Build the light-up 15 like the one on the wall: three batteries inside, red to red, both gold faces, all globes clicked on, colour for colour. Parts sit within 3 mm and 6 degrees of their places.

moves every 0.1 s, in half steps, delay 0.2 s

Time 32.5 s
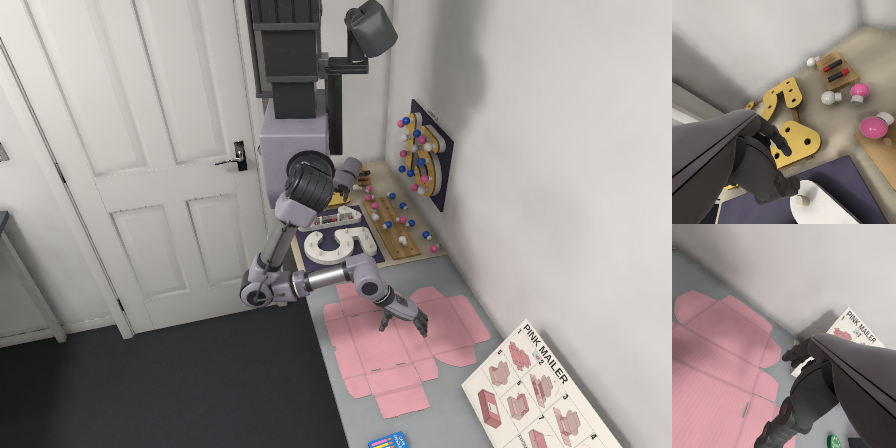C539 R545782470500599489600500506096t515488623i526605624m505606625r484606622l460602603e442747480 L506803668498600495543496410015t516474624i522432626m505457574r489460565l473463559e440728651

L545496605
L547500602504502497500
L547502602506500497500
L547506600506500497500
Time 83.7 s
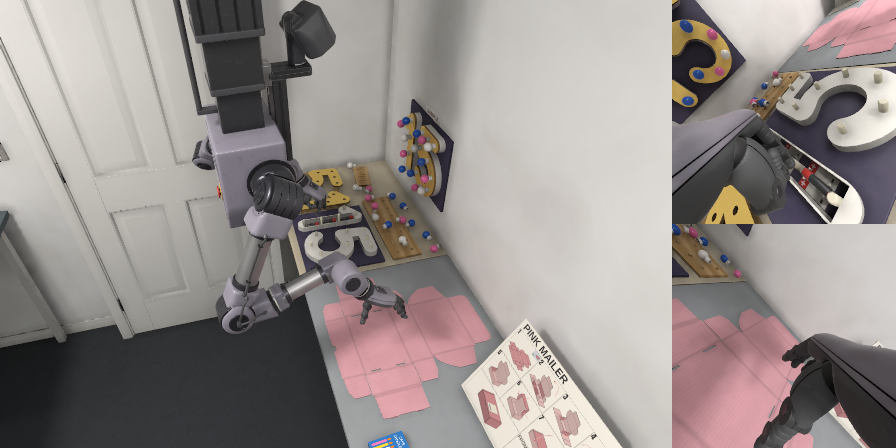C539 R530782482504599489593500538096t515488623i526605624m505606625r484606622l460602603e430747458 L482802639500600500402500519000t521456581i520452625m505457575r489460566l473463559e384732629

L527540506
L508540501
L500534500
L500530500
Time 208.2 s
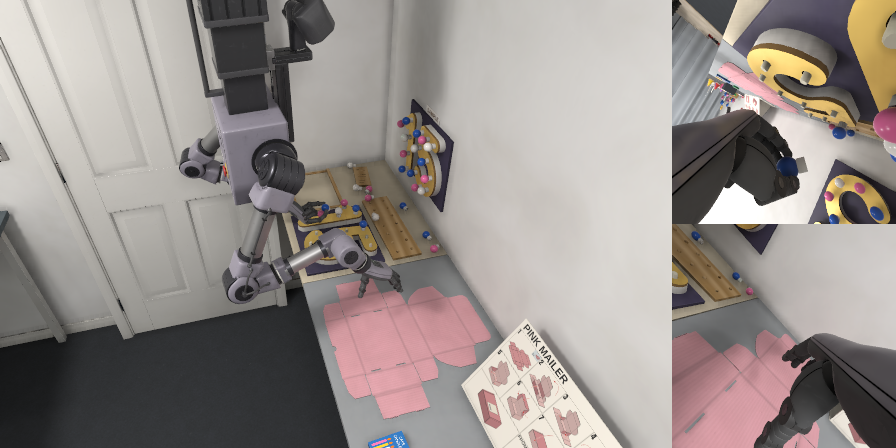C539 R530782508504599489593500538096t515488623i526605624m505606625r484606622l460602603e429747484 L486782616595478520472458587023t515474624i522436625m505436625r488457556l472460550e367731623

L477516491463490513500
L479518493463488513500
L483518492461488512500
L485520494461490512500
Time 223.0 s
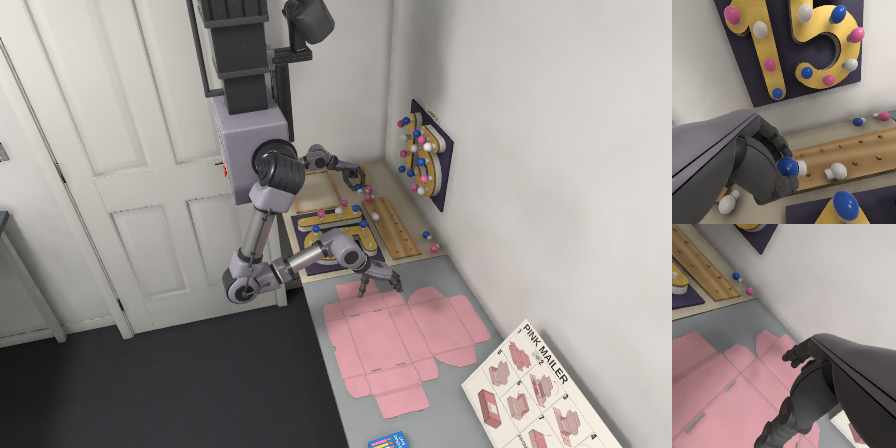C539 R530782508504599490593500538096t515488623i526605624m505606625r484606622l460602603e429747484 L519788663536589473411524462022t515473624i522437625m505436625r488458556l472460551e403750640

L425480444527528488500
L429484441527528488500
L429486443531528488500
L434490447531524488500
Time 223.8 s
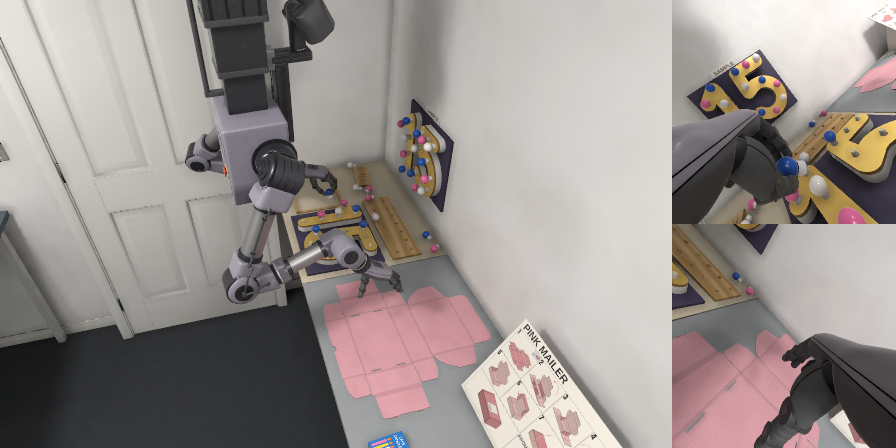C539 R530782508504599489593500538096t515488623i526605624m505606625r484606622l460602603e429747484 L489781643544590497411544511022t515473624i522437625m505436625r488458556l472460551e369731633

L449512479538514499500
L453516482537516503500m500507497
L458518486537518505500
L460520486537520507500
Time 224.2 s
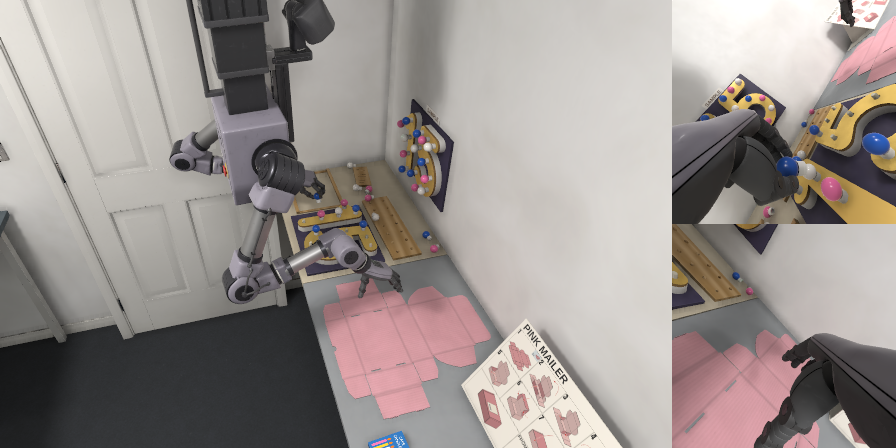C539 R530782508504599489593500538096t515488623i526605624m505606625r484606622l460602603e429747484 L476783638549585519415541534022t515474624i522437625m505436625r488457555l472459550e359721621

L464522485533522507500
L467526484534524509500
L470534486532526510500
L471544484530526510500
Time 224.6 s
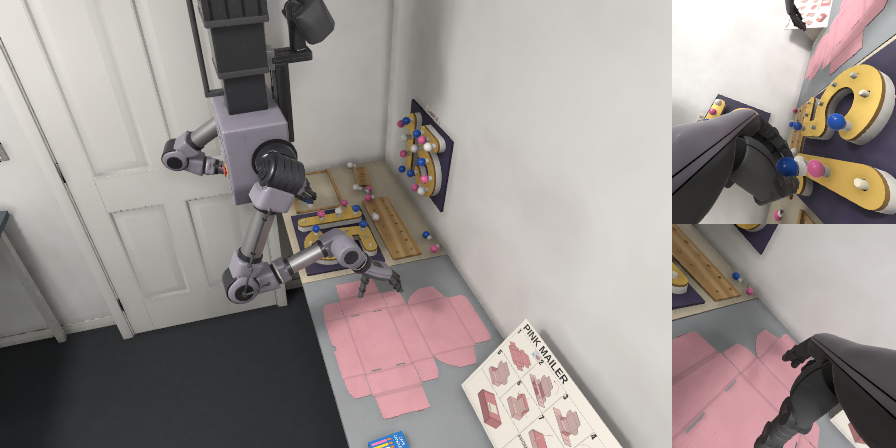C539 R530782508504599489593500538096t515488623i526605624m505606625r484606622l460602603e429747484 L469786636549581531419528552022t515474624i522437625m505436625r488457555l472459550e357718616

L478550487521520507500
L489550491513514504500
L497534496
L498518500502504502500
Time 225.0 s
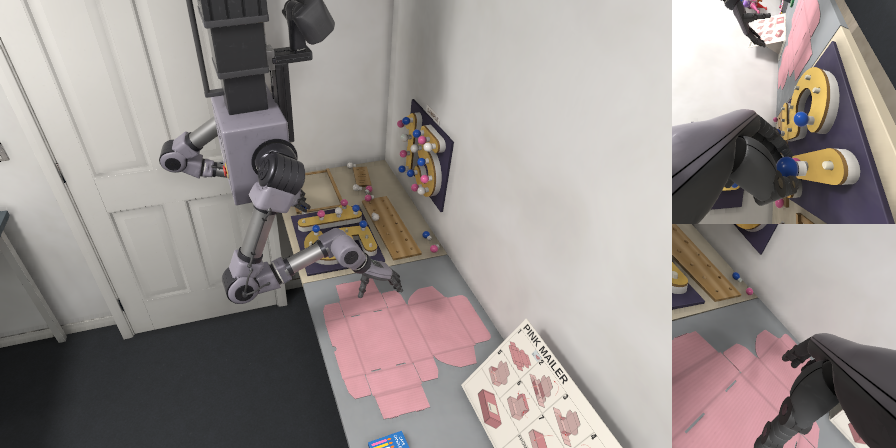C539 R530782508504599489593500538096t515488623i526605624m505606625r484606622l460602603e429747484 L463796633550577540429510570022t515474624i522437625m505436625r488457555l472459550e357719612

L498508500
hold
hold
hold
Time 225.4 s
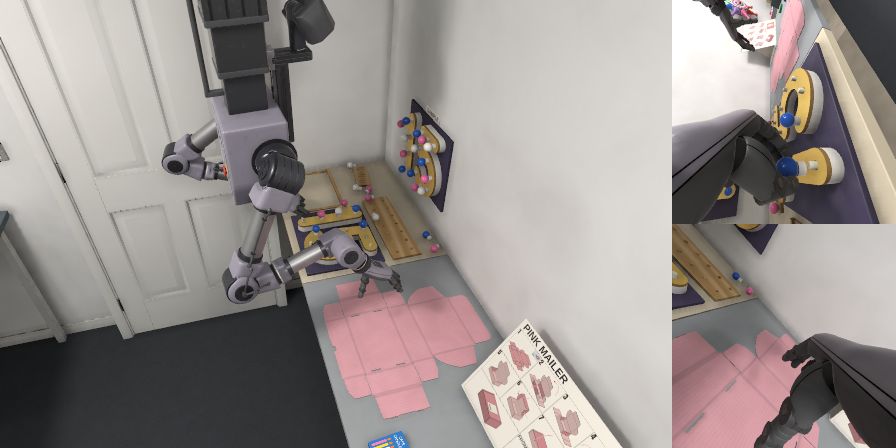C539 R530782508504599489593500538096t515488623i526605624m505606625r484606622l460602603e429747484 L463799633551576540431508572022t515474624i522437625m505436625r488457555l472459550e358720612

hold
L502500498498500502500
L501504496497500505500
L501506494497498507500
L501508496
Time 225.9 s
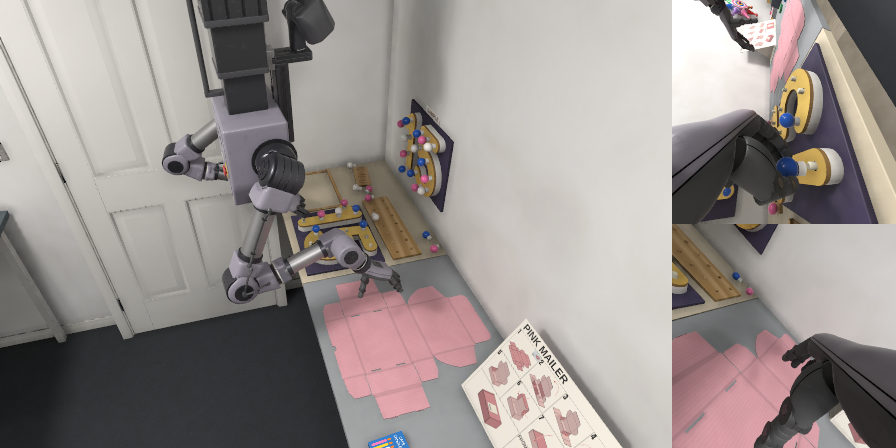C539 R530782508504599489593500538096t515488623i526605624m505606625r484606622l460602603e429747484 L463800633550577539431508572022t515474624i522437625m505436625r488457555l472459550e358720612

L502506498498500502500
L500506500
L498506502
L498510500
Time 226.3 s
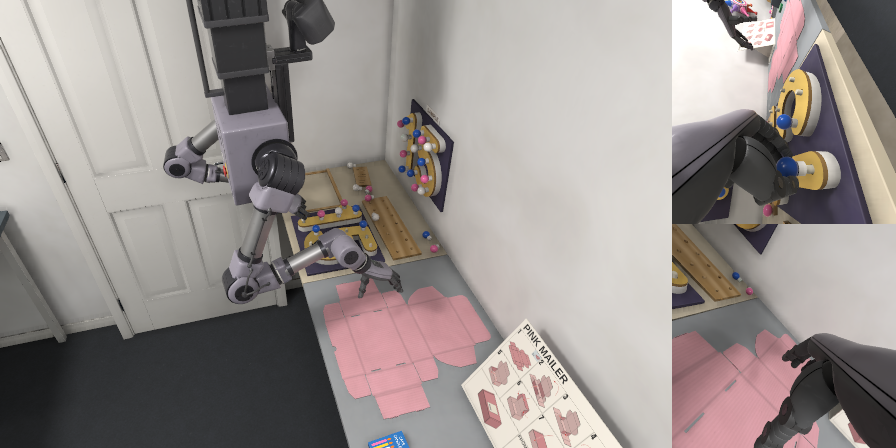C539 R530782508504599489593500538096t515488623i526605624m505606625r484606622l460602603e429747484 L463801632548579538430508571022t515474624i522437625m505436625r488457555l472459550e359722610

L500510500
L502510500
L500510500
L500506500
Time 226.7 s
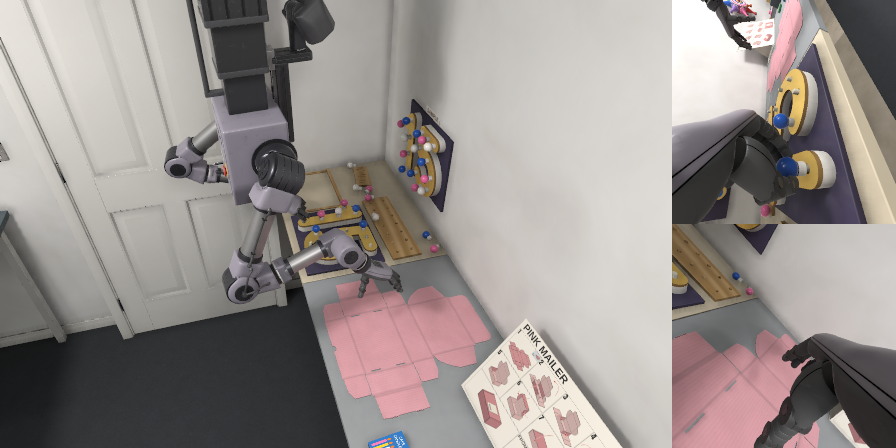C539 R530782508504599489593500538096t515488623i526605624m505606625r484606622l460602603e429747484 L463803632548579538430508571022t515474624i522437626m505436625r488457555l472459550e360723610

hold
hold
Lt502488497i500505498m500506498
Lt501495499i500502499m500503499
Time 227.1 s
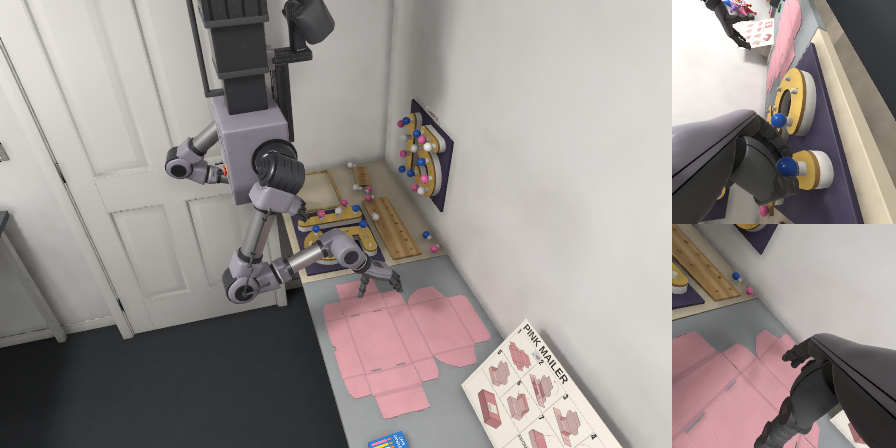C539 R530782508504599489593500538096t515488623i526605624m505606625r484606622l460602603e429747484 L463804632548579538430508571022t514474624i522437626m505436625r488457555l472459550e360723610

Lt500501500i500499500m500499500
hold
Li500499500m500499500
Lt500501500i500499500m500499500
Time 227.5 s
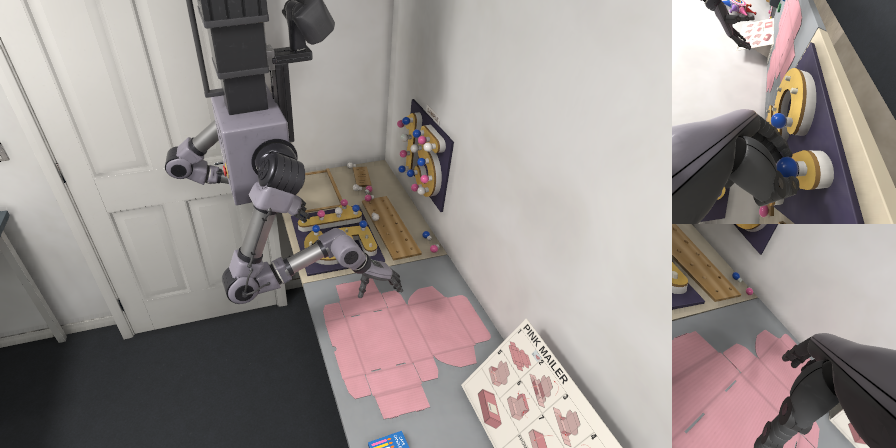C539 R530782508504599489593500538096t515488623i526605624m505606625r484606622l460602603e429747484 L463804632548579538430508571025t515476624i522436625m505435625r488457555l472459550e360723610

Lt500502500i500497500m500498500
Lt500506500i501493500m500493500r500501502l500501502
Lt500504500i501493500m500494500r500502506l501502505
Lt500502500r500503507l501502506
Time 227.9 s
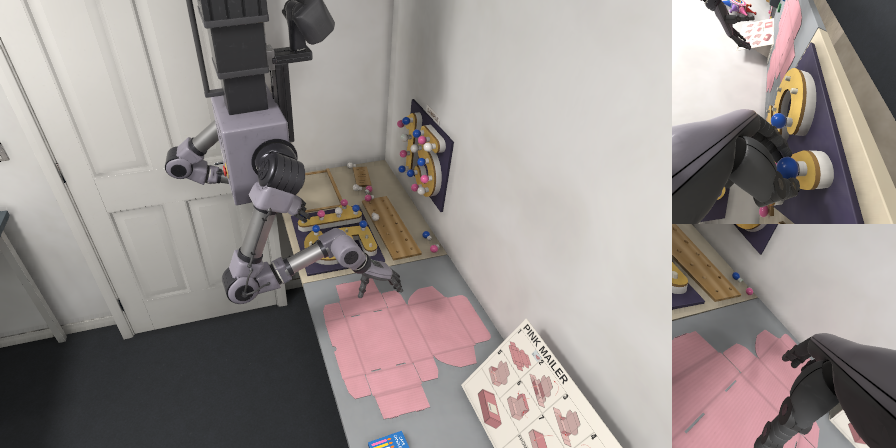C539 R530782508504599489593500538096t515488623i526605624m505606625r484606622l460602603e429747484 L463804632548579538430508571031t515478624i522432625m505432625r488457556l472460551e360723610

Lt500498500m500499500r500502506l500502505
L505490509498496500500t501500500i500498500m500498500r500501505l500501504
L513478522494492501500i500498500
L524476539488484502500l500500502
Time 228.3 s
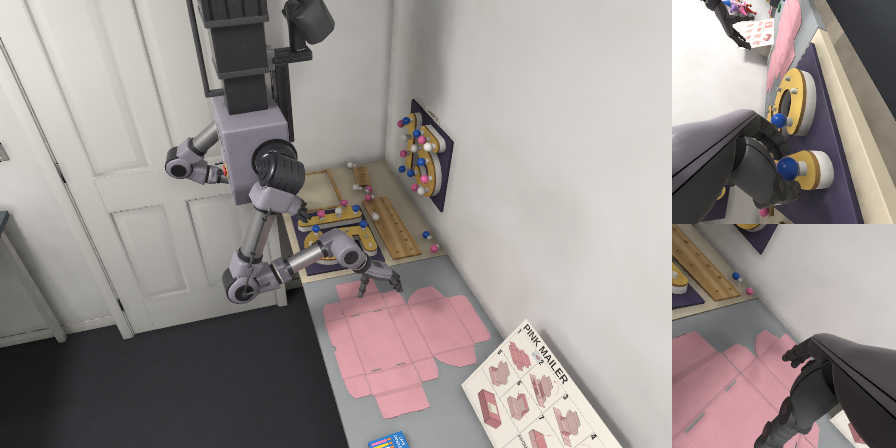C539 R530782508504599489593500538096t515488623i526605624m505606625r484606622l460602603e429747484 L463804632548579538430508571037t515479624i523428625m505428625r489460563l473462557e360723610

L531482550480476503500t500501500r500500501
L534488554476472503500
L536490554476468501500
L533494550476468501500
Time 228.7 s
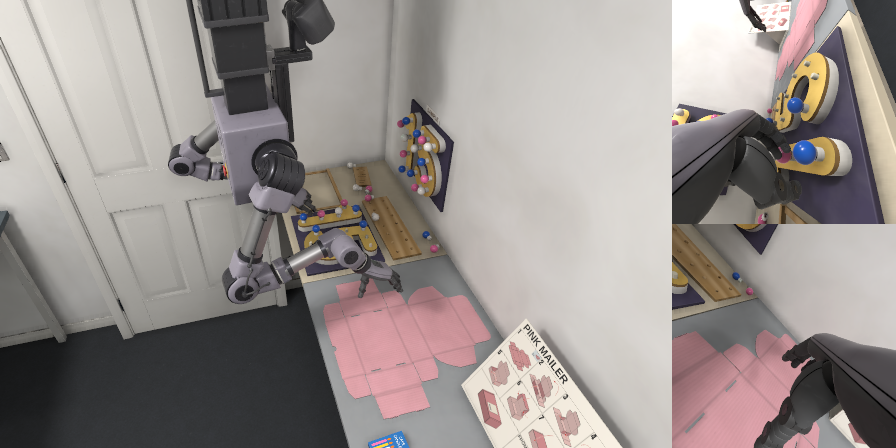C539 R530782508504599489593500538096t515488623i526605624m505606625r484606622l460602603e429747484 L468800640541584535421514560039t515480624i523426625m505426625r489460565l473462559e361724617

L531498546476468501500
L529498546478468501500
L528498544478466501500
L528500542478466501500
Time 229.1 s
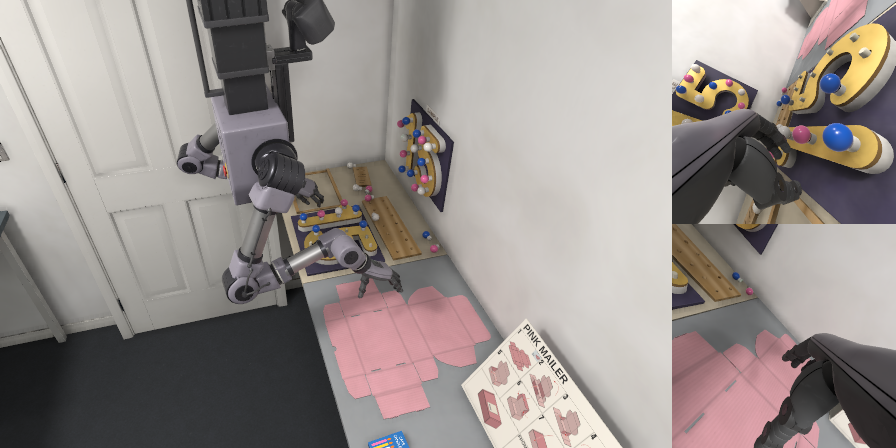C539 R530782508504599489593500538096t515488623i526605624m505606625r484606622l460602603e429747484 L475799650533590528410521539039t515481624i523426625m505426625r489460566l473462559e366728626

L530500542478466501500
L528500542480466501500
L528500540480466501500
L526502539480466499500
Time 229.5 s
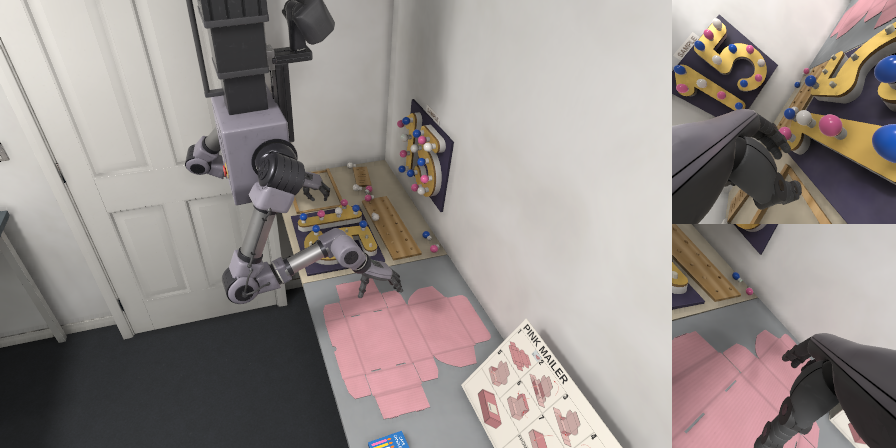C539 R530782508504599489593500538096t515488623i526605624m505606625r484606622l460602603e429747484 L481799660525595519403524509039t515481624i523426625m505426625r489460566l473462559e372734632

L526502541480466499500
L526502541482466499500
L526502539482464499500
L525502537481464497500
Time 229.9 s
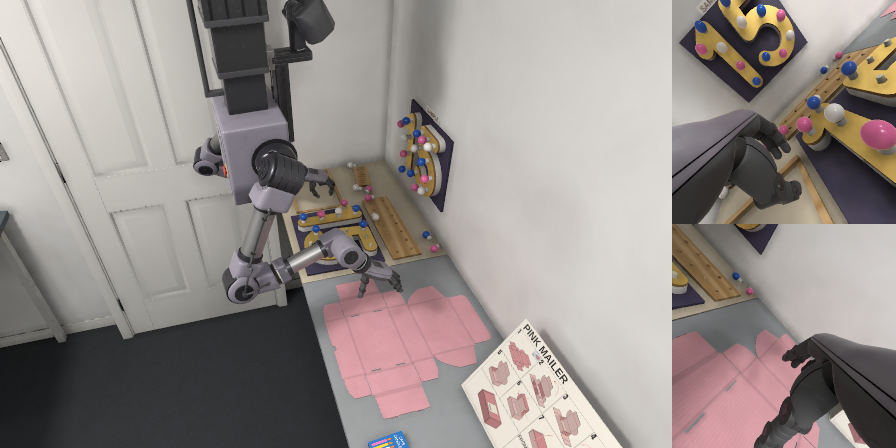C539 R530782508504599489593500538096t515488623i526605624m505606625r484606622l460602603e429747484 L487799668522597511404524483039t515481624i523426625m505426625r489460566l473462559e378737636

L525504537481464497500
L526504539481466497500
L526504539481466495500
L524504539483464494500
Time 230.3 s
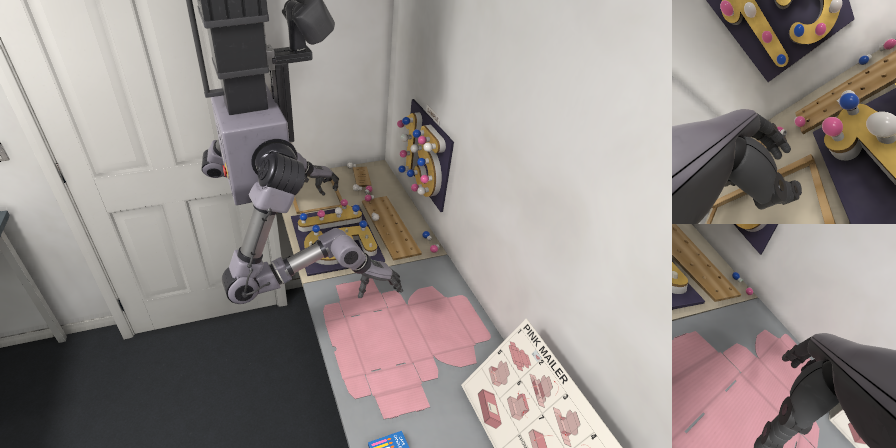C539 R530782508504599489593500538096t515488623i526605624m505606625r484606622l460602603e429747484 L492800675522597503412521457039t515481624i523426625m505426625r489460566l473462559e385741638

L523506537483464494500
L525506537483464494500
L526506539485464494500
L524506539485466494500
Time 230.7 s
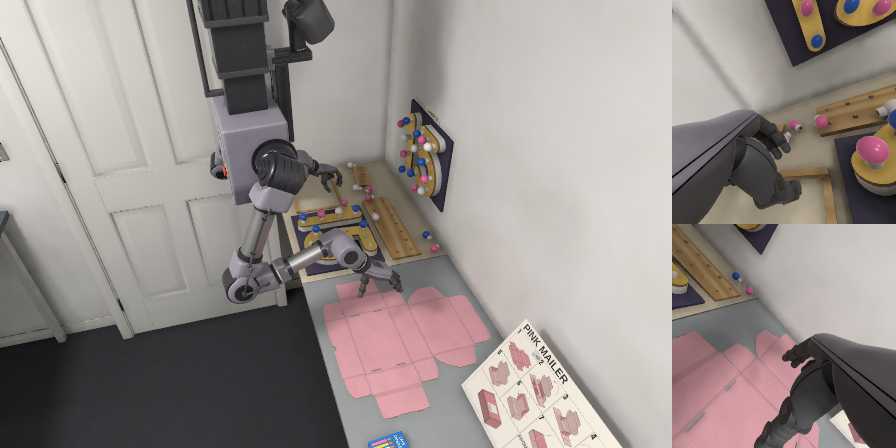C539 R530782508504599489593500538096t515488623i526605624m505606625r484606622l460602603e429747484 L498801683526596496428517433039t515481624i523426625m505426625r489460566l473462559e392745640

L526508539485466492500
L528508540485466492500
L528508540485464492500
L528510540484464490500
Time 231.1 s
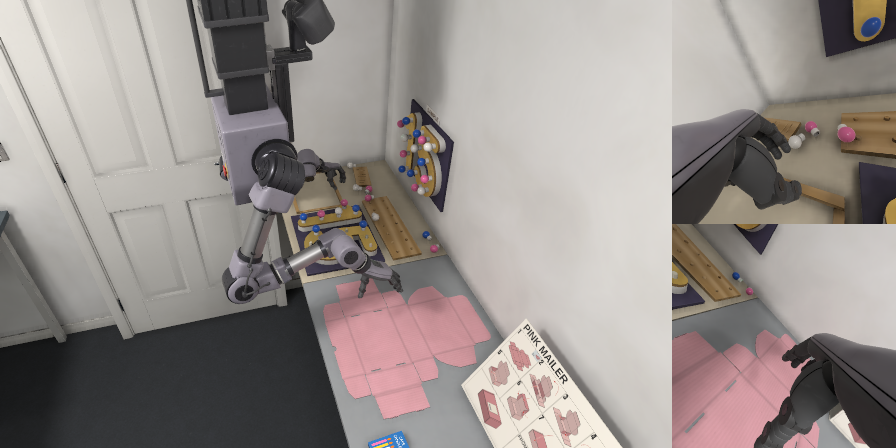C539 R530782508504599489593500538096t515488623i526605624m505606625r484606622l460602603e429747484 L503803691533594492447512416039t515481624i523426625m505426625r489460566l473462559e400748641

L528512540486464490500
L530516540486466490500
L534518540486466490500
L531520534491472491500
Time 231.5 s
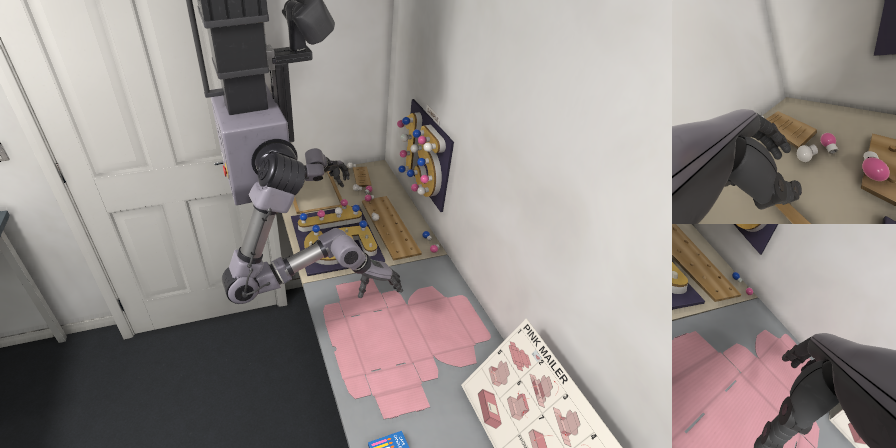C539 R530782508504599489593500538096t515488623i526605624m505606625r484606622l460602603e429747484 L509805699541591491470504405039t515481624i523426625m505426625r489460566l473462559e410751642

L525520523495482495500
L514516510497492496500
hold
hold
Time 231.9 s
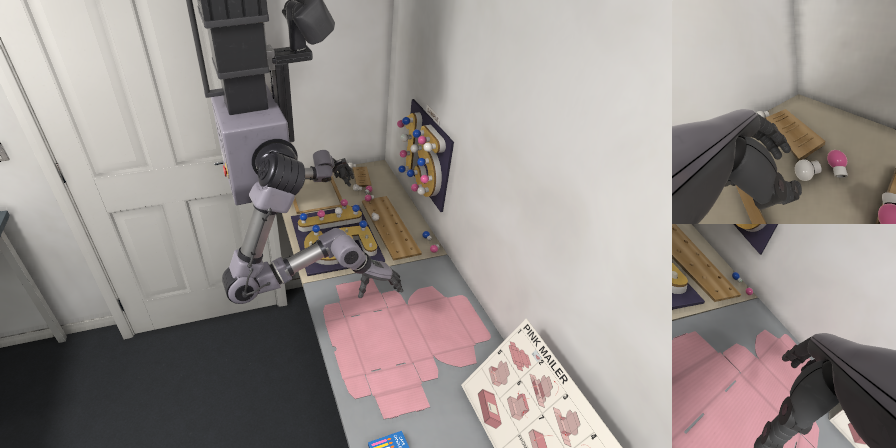C539 R530782508504599489593500538096t515488623i526605624m505606625r484606622l460602603e429747484 L515809704547588493484500401039t515481624i523426625m505426625r489460566l473462559e419753642

hold
L500500500
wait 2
L508508501
L518520499
L526530498
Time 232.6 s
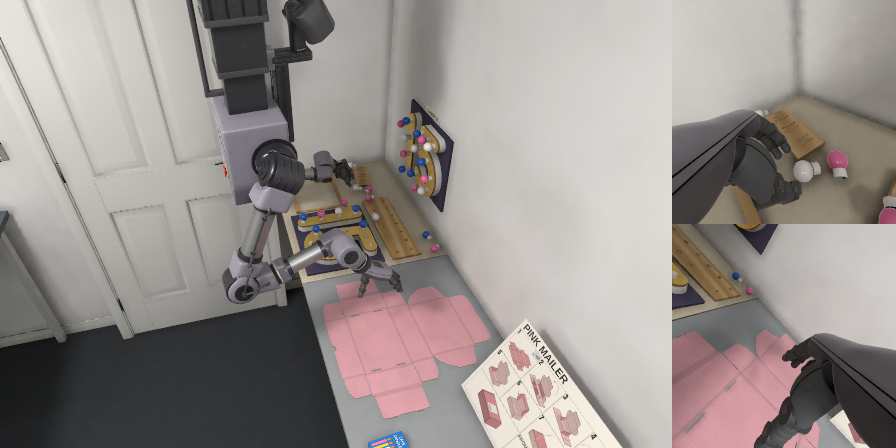C539 R530782508504599489593500538096t515488623i526605624m505606625r484606622l460602603e429747484 L515809705547588493484500401039t515481624i523426625m505426625r489460566l473462559e420753642

L528534498t500498500i500502500m500502500
L522528499t500495500i499505500m500505500
L516520500i499505500m500505500
L506510501500500502500t500495500i499506500m500505500
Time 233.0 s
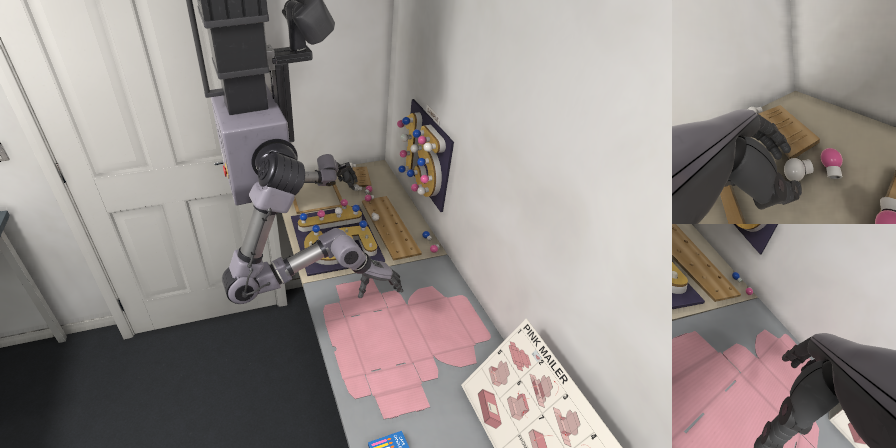C539 R530782508504599489593500538096t515488623i526605624m505606625r484606622l460602603e429747484 L520814704547588493484500401039t515480624i523426625m505426625r489460566l473462559e426754640

L502504500t500496500i499506500m500505500
Lt500496500i499506500m500505500
Lt500496500i499506500m500506500
Lt500496499i500503499m500502499
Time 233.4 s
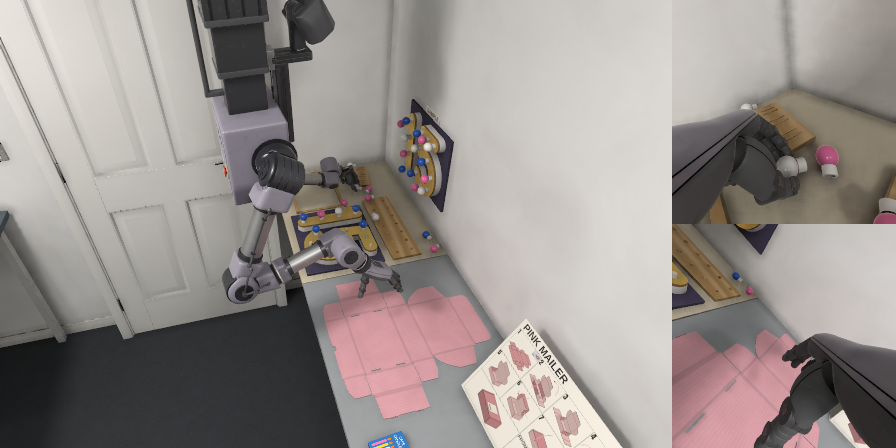C539 R530782508504599489593500538096t515488623i526605624m505606625r484606622l460602603e429747484 L522817704546588493484500401026t515475624i522433626m505432626r489460566l473462559e430754639

Lt501488497i500505498m500505498r500499498l500500498
Lt502480494i499508497m500508496r500500497
Lt502480494i499509497l500500497
L498498500t501480494i499511497m500510496r500500497
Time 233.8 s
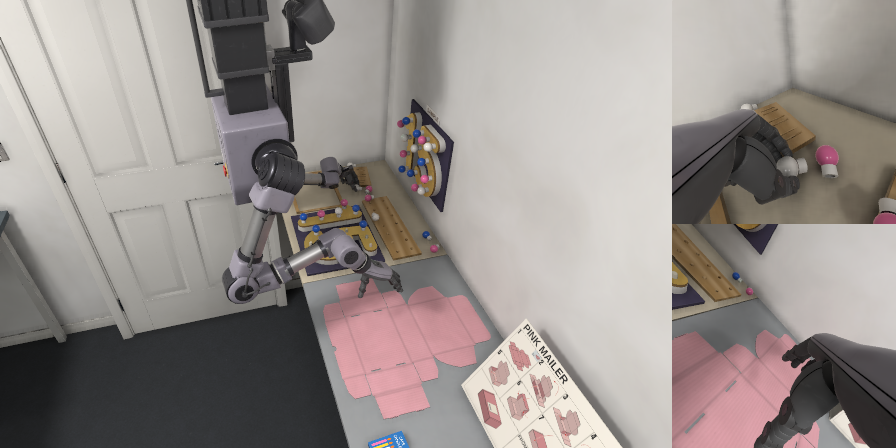C539 R530782508504599489593500538096t515488623i526605624m505606625r484606622l460602603e429747484 L522817704546588493484500401024t515474624i522435626m505434626r489460565l473462559e430754639

L496480501500500502500r500500497l500500498
L492456499501500506500l500500498
L482432499500498514500r500500497l500500498
L469420498501498524500
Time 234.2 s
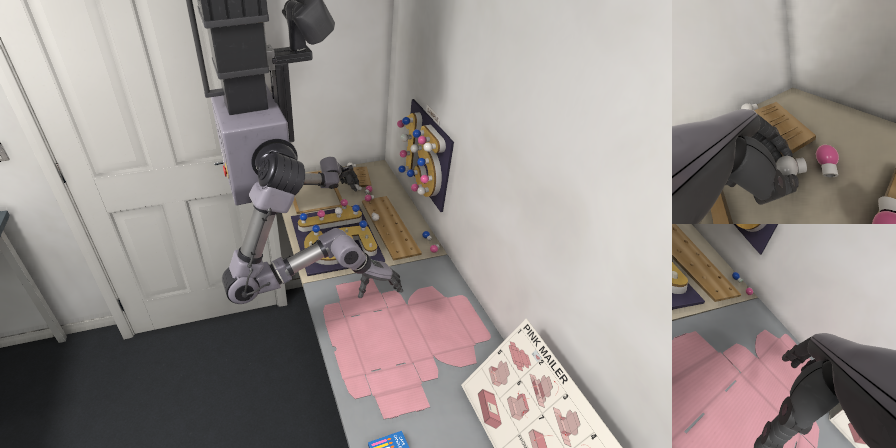C539 R530782508504599489593500538096t515488623i526605624m505606625r484606622l460602603e429747484 L521816704546589493484500401022t515472624i522436625m505435625r489460561l473462556e429754640

L461416497502498530500t503480494r500499497l500499498
L455418496501496534500
L451424495501496534500
L449426493501496534500r500499499l500499498
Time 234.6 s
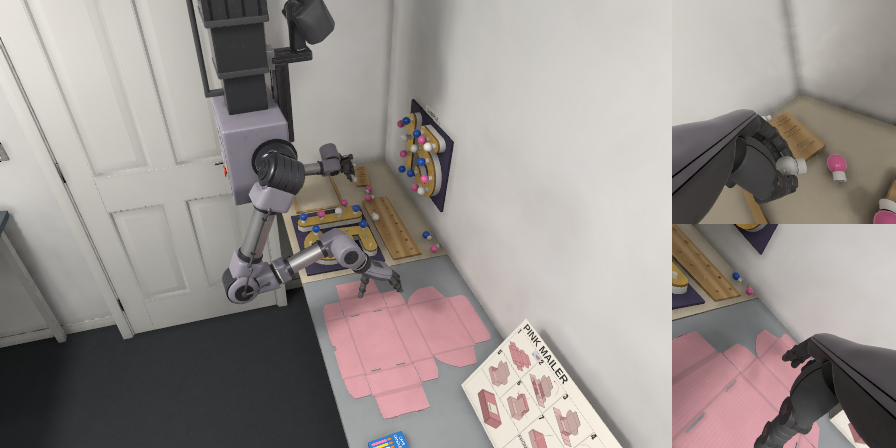C539 R530782508504599489593500538096t515488623i526605624m505606625r484606622l460602603e429747484 L514799704530595495486499401022t514472624i522436625m505435625r488459558l473462553e423752643

L453440495500496526500
L465456497501498518500
L482478501499500510500r500498499l500499499
L494492501
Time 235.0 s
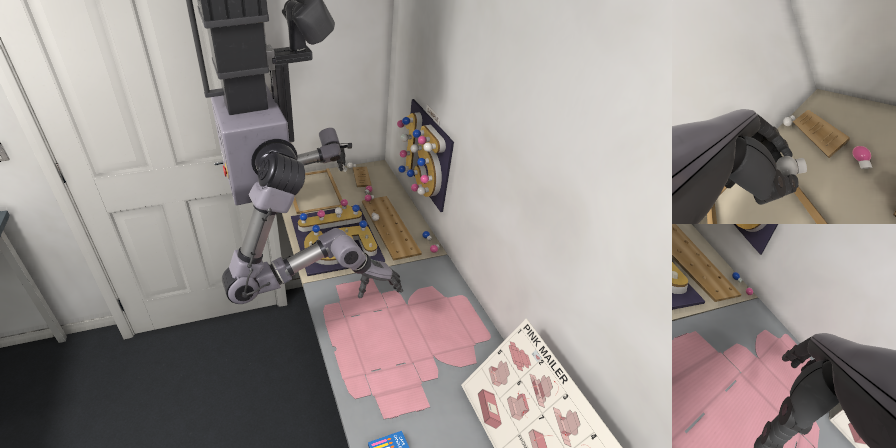C539 R530782508504599489593500538096t515488623i526605624m505606625r484606622l460602603e429747484 L503786703511599496490497401022t515472624i522436625m505435625r488458556l472461551e420750648

L500498500
hold
hold
B500494496
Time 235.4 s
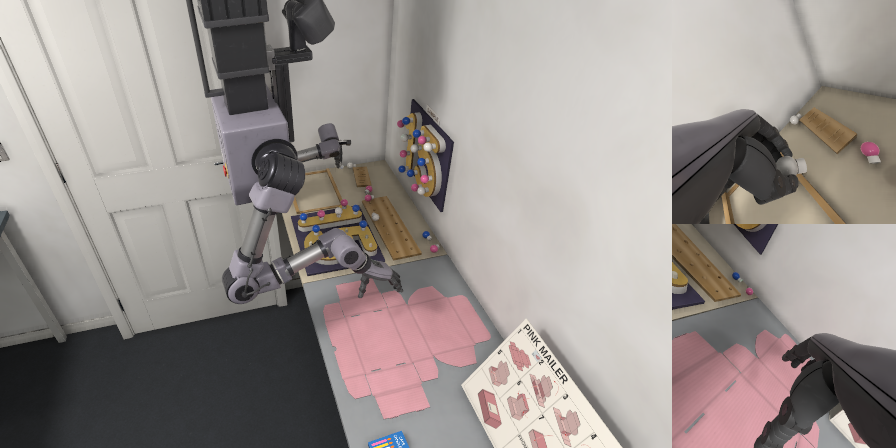C539 R530782508504599489593500538096t515488623i526605624m505606625r484606622l460602603e429747484 L502784703508600496490497401022t515472624i522436625m505435625r488457556l472460551e420750648

B500483488
B500469479
B499456471
B499446464
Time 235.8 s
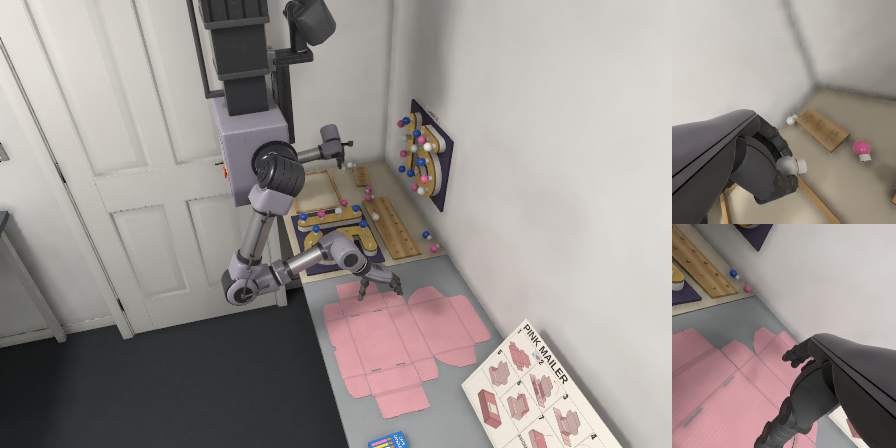C539 R530782503504599489593500536096t515488623i526605624m505606625r484606622l460602603e429747482 L506783698508600496488497401022t515472624i522436625m505435625r488457556l472460551e422750646

B498440460
B498434455
B497433454
B497433454
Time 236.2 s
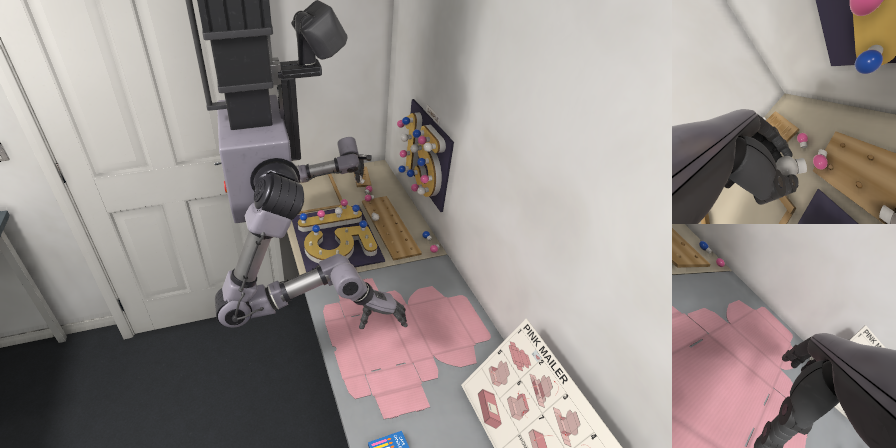C539 R530782466503599489597500524096t515488623i526605624m505606625r484606622l460602603e426747457 L529784663507600495476497403022t515472624i522436625m505435625r488457556l472460551e441750620

B498436457
B499441461
B499450466
Lt504480494 B499459472
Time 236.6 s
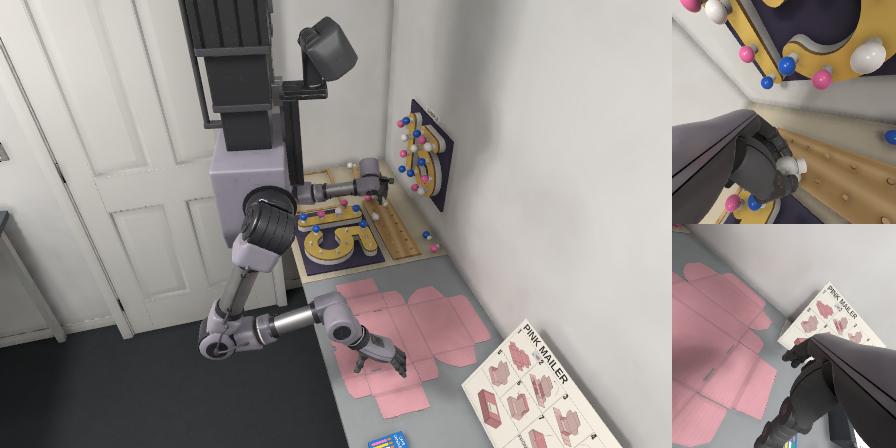C539 R524782429501599489599500512096t515488623i526605624m505606625r484606622l460602603e420747433 L548784624506600494464497407022t515472624i522436625m505435625r488457556l472460551e456750593

B499470479
B500483488
hold
hold
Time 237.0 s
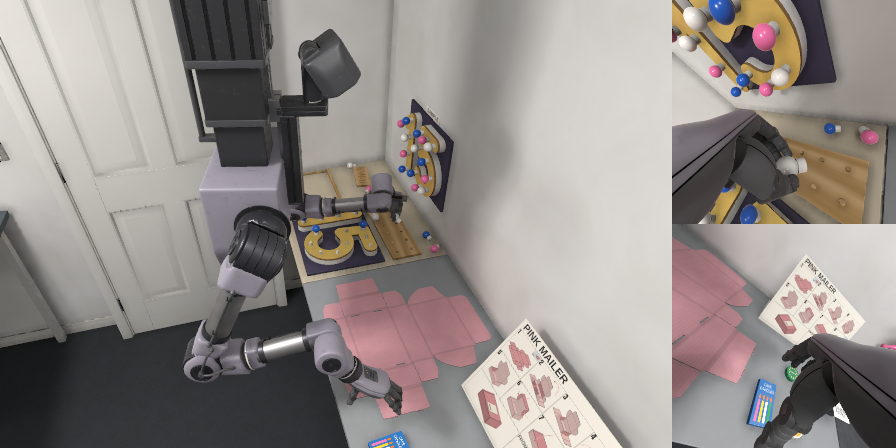C539 R519781410500599489600500505096t515488623i526605624m505606625r484606622l460602603e416747421 L556784603506600494458497409022t516473624i522436625m505435625r488457556l472460551e462750579

hold
hold
hold
hold
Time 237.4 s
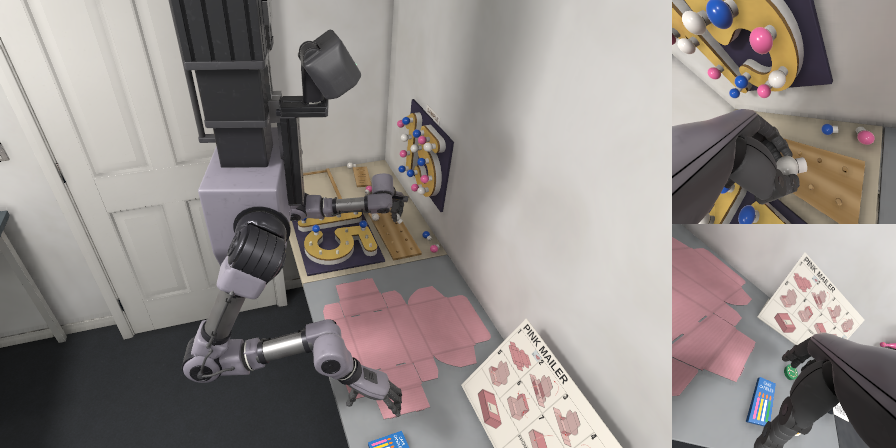C539 R519782411500599489600500505096t515488623i526605624m505606625r484606622l460602603e416747422 L556784604506600494458497409022t516473624i522436625m505435625r488457556l472460551e462750580

hold
L482502504503498508500
L465506509506498517500
L449508513510496527500
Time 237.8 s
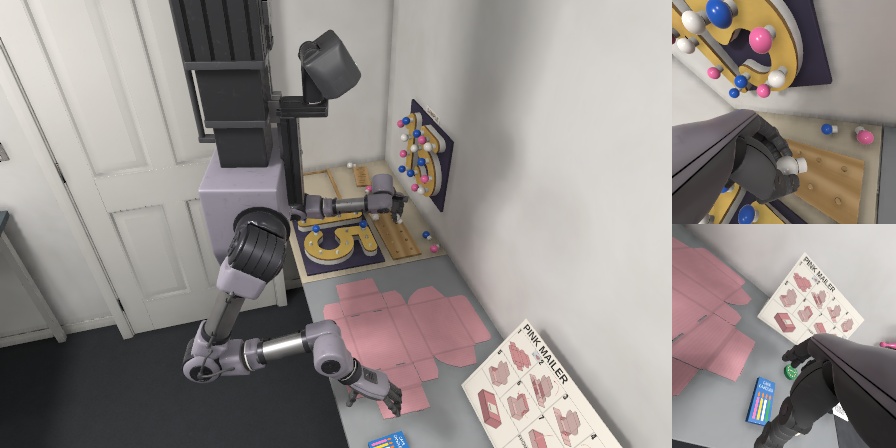C539 R519782411500599489600500505096t515488623i526605624m505606625r484606622l460602603e416747422 L555784605504600494458497409022t516473624i522436625m505435625r488457556l472460551e461750580

L441510514513496533500
L439512515515494534500
L441514514515494536500t501480494
L443514514513494537500
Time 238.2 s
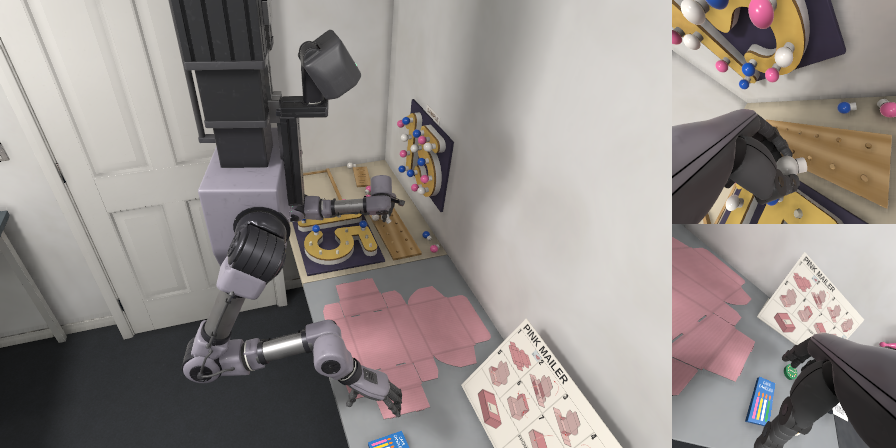C539 R519782411500599489600500505096t515488623i526605624m505606625r484606622l460602603e416747421 L544785608487599502461496408022t516473624i522436625m505435625r488457556l472460551e460750579

L445514514514496538500
L445516514515496538500
L445520512515494538500
L445520514515494536500
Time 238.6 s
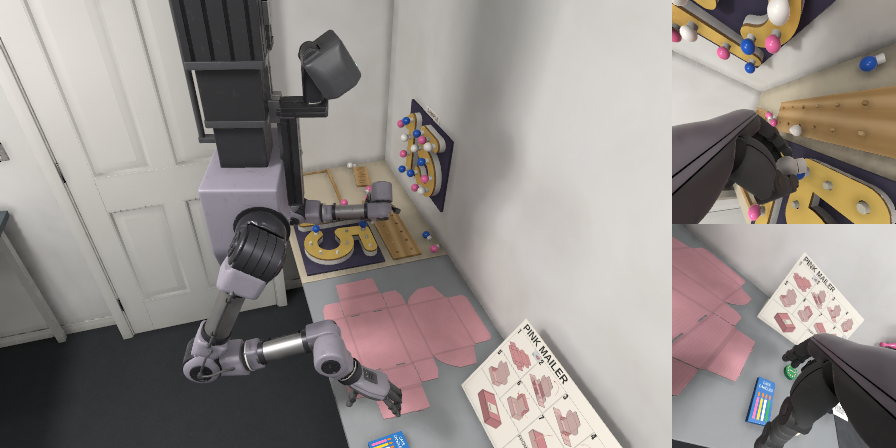C539 R519782411500599489600500505096t515488623i526605624m505606625r484606622l460602603e416747421 L532788611462592511465497406022t515473624i522436625m505435625r488457556l472460551e461752576

L446522516513494537500
L442530516515494536500
L443536514515496534500
L455538510510496527500
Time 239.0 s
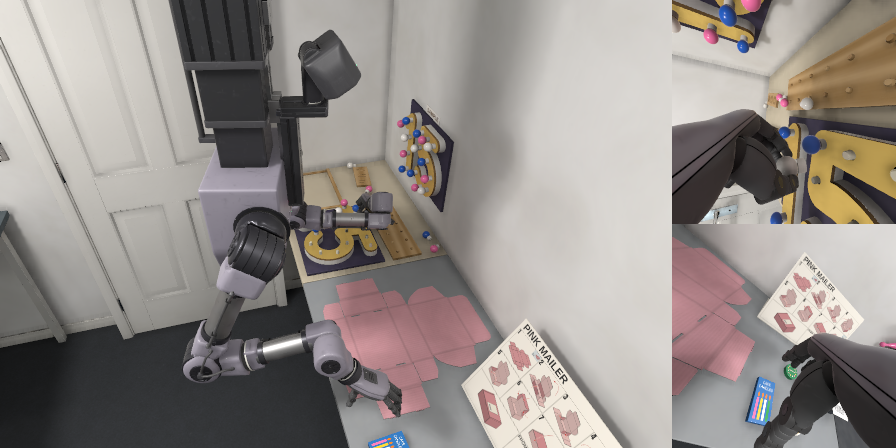C539 R519782411500599489600500505096t515488623i526605624m505606625r484606622l460602603e416747422 L518793615436575519471499404022t515473624i522436625m505435625r488457556l472460551e461753571

L469534508506498517500
L487524506503498508500
L494514503
L500506500500500500500
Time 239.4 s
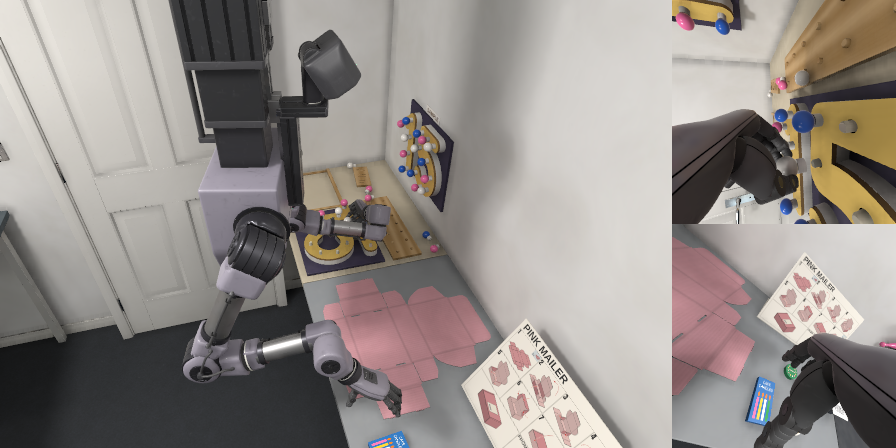C539 R519782411500599489600500505096t515488623i526605624m505606625r484606622l460602603e416747421 L511799617426564521473500404022t515473624i522436625m505435625r488457556l472460551e461754569

hold
hold
hold
hold
L500500498502500500500
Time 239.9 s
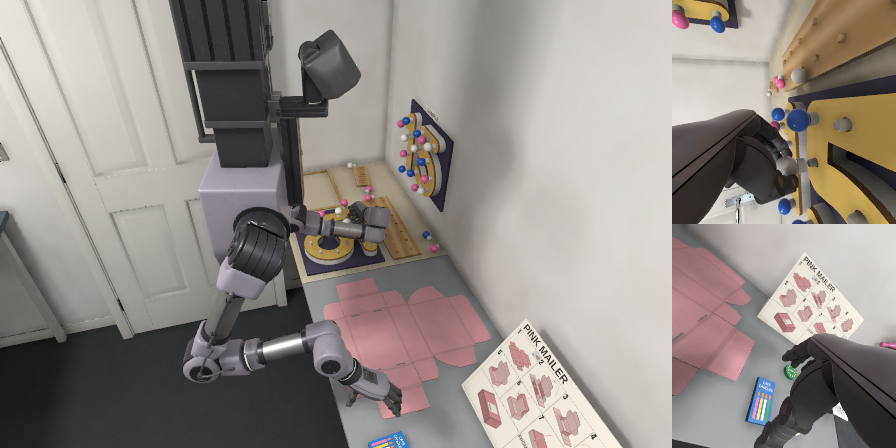C539 R519782411500599489600500505096t515488623i526605624m505606625r484606622l460602603e416747421 L510800617426564521473500404022t515473624i522436625m505435625r488457556l472460551e461754569

L499504496506500497500
L499508496507500495500
L500508498
L500506500
L500506500
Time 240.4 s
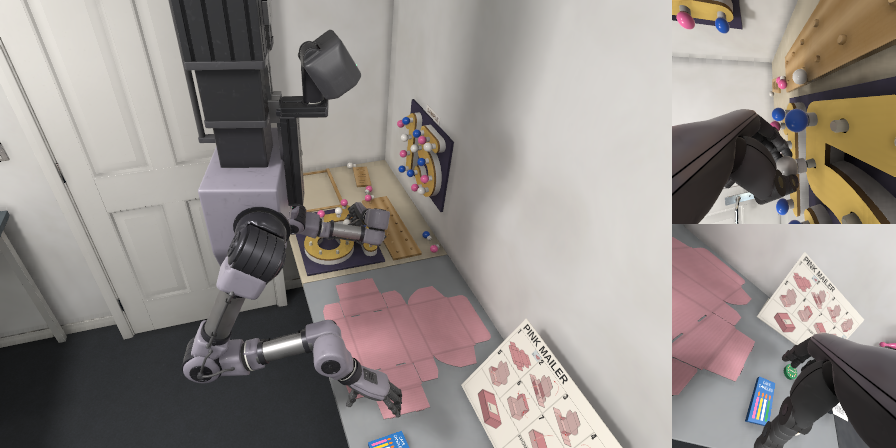C539 R519782411500599489600500505096t515488623i526605624m505606625r484606622l460602603e416747421 L510801616428565524473504404022t515473624i522436625m505435625r488457556l472460551e460755567

L500508500
L500510500
L500510500
L500510500
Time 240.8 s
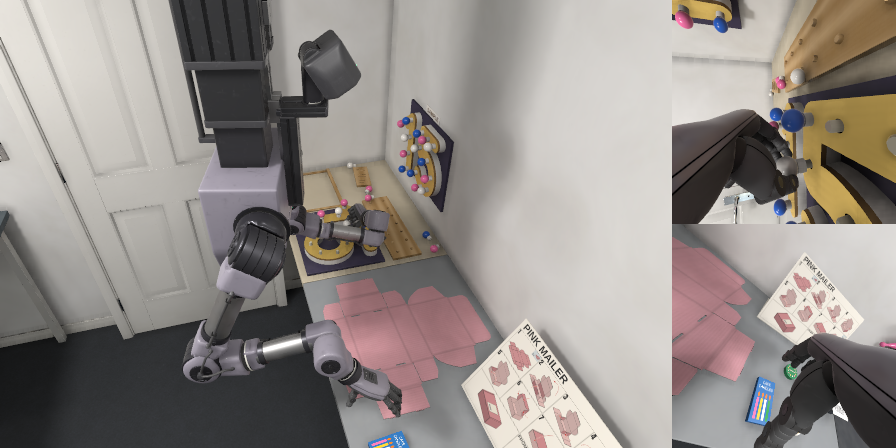C539 R519782411500599489600500505096t515488623i526605624m505606625r484606622l460602603e416747421 L510802617428565524473505404022t515473624i522436625m505435625r488457556l472460551e460755567

L500508500
hold
hold
hold
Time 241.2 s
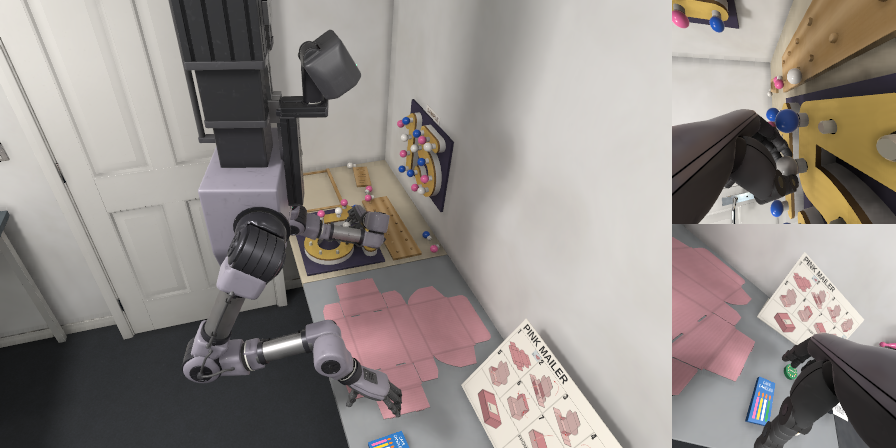C539 R519782411500599489600500505096t515488623i526605624m505606625r484606622l460602603e416747421 L510804617427565524473505404022t515473624i522436625m505435625r488457556l472460551e461755567

Lt502490498i500505499m500505499
Lt499500500i500501500m500501500
Lt500501500i500499500m500499500
hold
Lt500500499i500499500m500499500
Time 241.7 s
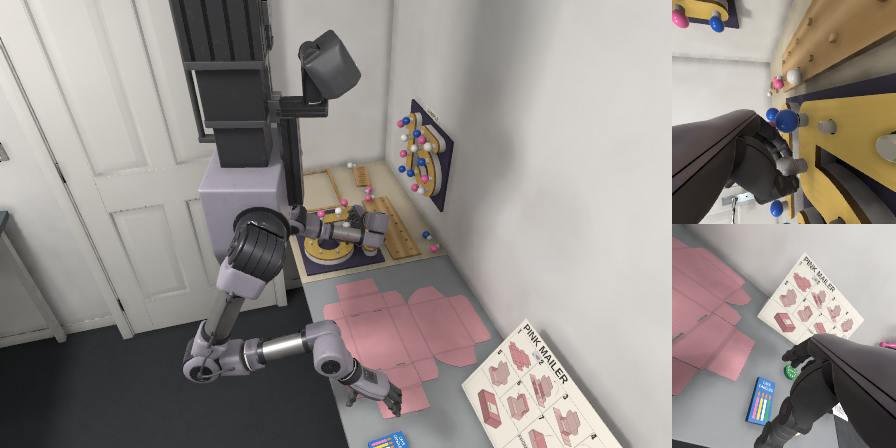C539 R519782411500599489600500505096t515488623i526605624m505606625r484606622l460602603e416747421 L510804617428565524473505404024t515474625i522435626m505434626r488457556l472460551e461755567

Lt500501500i500499500m500499500
Lt500505500i501495500m500495500
Lt500505500i501493499m500493499r500502504l500501504
Lt500503500m500495500r500503506l501503505
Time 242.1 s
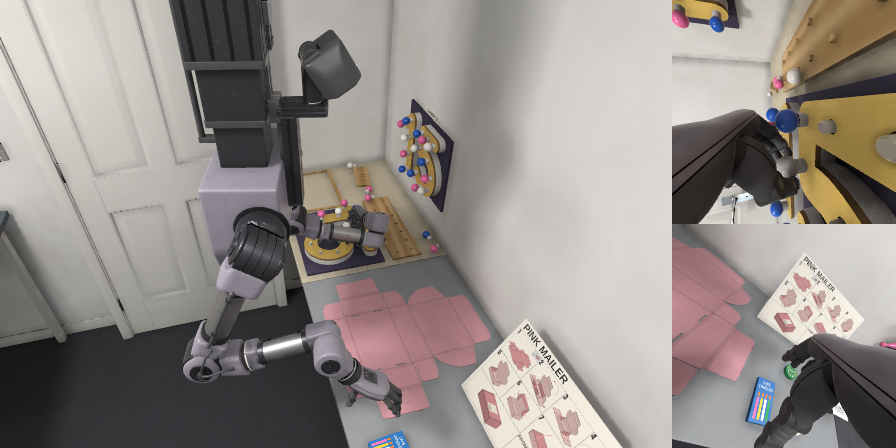C539 R519782411500599489600500505096t515488623i526605624m505606625r484606622l460602603e416747421 L510804617428565524473505404028t515476624i522433626m505432626r488457556l472460551e461755567

Li500497500m500498500r500501506l501502506
L504490499500500498500t500501500i500498500m500499500r500501506l500501505
L512470500501498494500m500499500r500501505
L520454509502492484500i500499500l500500502
